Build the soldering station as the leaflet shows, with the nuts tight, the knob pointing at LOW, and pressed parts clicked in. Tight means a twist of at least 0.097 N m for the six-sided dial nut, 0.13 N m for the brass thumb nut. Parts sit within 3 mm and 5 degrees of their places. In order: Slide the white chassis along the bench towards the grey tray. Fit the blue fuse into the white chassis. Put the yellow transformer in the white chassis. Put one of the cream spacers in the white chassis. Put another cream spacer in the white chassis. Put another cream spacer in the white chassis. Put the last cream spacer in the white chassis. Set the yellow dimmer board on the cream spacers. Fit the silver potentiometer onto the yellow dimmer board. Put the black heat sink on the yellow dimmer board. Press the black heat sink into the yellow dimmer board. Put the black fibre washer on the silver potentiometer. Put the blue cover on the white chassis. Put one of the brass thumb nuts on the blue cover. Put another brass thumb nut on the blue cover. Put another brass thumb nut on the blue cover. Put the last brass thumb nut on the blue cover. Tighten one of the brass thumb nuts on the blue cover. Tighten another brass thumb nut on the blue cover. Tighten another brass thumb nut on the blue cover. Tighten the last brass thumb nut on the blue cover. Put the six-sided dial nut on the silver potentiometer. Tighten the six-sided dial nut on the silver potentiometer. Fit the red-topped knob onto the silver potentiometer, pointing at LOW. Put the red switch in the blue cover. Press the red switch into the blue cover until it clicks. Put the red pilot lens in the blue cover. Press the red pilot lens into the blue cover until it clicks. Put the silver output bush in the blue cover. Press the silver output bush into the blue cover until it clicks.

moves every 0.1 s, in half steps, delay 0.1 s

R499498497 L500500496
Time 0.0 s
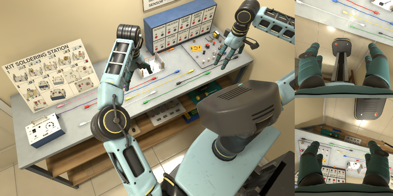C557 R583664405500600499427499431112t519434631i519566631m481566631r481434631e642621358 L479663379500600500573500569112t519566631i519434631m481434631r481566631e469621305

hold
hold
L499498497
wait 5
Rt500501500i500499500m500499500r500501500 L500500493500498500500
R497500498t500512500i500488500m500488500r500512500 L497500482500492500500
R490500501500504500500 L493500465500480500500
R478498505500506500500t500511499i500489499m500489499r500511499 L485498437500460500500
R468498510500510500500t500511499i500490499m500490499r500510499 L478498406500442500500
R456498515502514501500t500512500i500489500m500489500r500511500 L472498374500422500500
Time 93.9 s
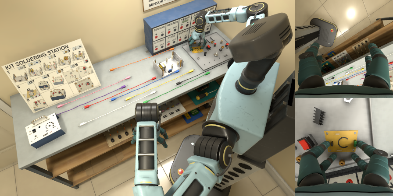C557 R571738505500600500401500487063t519460632i519539631m481526631r481474631e627652462 L493689320499600500401499513112t519566631i519434631m481434631r481566631e500641244

Rm500494500r500506500
Rm500494500r500506500
Rm500494500r500506500
Rm500494500r500506500
Rm500494500r500506500
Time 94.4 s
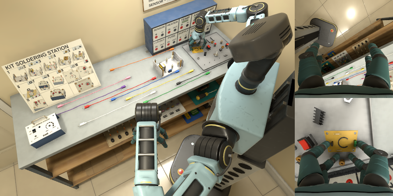C557 R571738505500600500401500487063t519460632i519539631m481518631r481483631e627652462 L493689320499600500401499513112t519566631i519434631m481434631r481566631e500641244

Rm500494500r500506500
Rm500494500r500506500
Rm500494500r500506500
Rm500494500r500506500
Rm500494500r500506500
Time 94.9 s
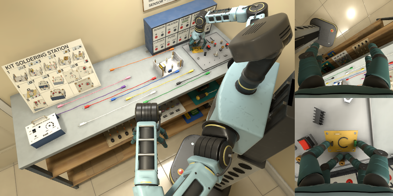C557 R571738505500600500401500487063t519460632i519539631m481509631r481491631e627652462 L493689320499600500401499513112t519566631i519434631m481434631r481566631e500641244

Rt500504499i500493499m500495497r500505497
Ri500495500m500497500r500503500
Rt500500499i500499500m500498499r500502499
Rt500504500i500493500m500492497r500508497
Rt500509500i500486498m500486493r500514493
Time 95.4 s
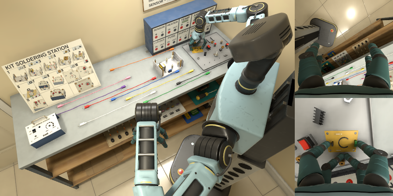C557 R571738505500600500401500487061t519460631i519538631m481507632r481493632e627652462 L493689320499600500401499513112t519566631i519434631m481434631r481566631e500641244

Rt500512499i500482497m500482491r500518491
hold
Rt500512499i500482497m500482491r500518491
Rt500511499i500483497m500481491r500519491
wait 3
R501480498
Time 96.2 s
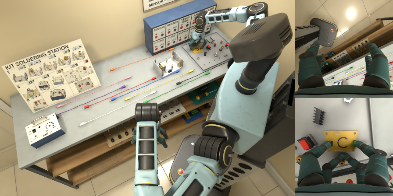C557 R571738505500600500401500487055t519463631i519534631m481505632r481495632e627652462 L493689320499600500401499513112t519566631i519434631m481434631r481566631e500641244

R501460498
R499428497
R499406494500496500500
R488394485500484500500
R475398475498468499500
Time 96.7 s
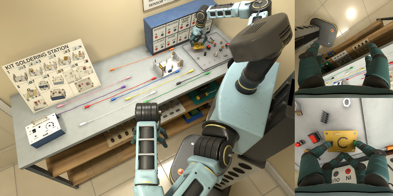C557 R571727505500600501401500486055t519463631i519534631m481505632r481495632e628647461 L493689320499600500401499513112t519566631i519434631m481434631r481566631e500641244

R455422458498446499500
R439450443498424499500
R422474428500404500500
R410488418500388500500
R402494408500376500500
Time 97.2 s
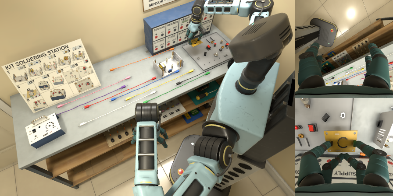C557 R560715495500600500417500444055t519463631i519534631m481505632r481495632e628646461 L493689320499600500401499513112t519566631i519434631m481434631r481566631e500641244

R395498404500370500500e437636518
R393498403500368500500e417630512
R393498403500368500500
R397496408500374500500
R406498416500386500500
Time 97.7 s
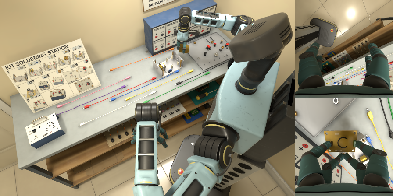C557 R539715477501600500491500400055t519463631i519534631m481505632r481495632e616669464 L493689320499600500401499513112t519566631i519434631m481434631r481566631e500641244

R421510427502402501500
R437526442502422501500
R459538460499446502500
R477542476499468502500
R491530488
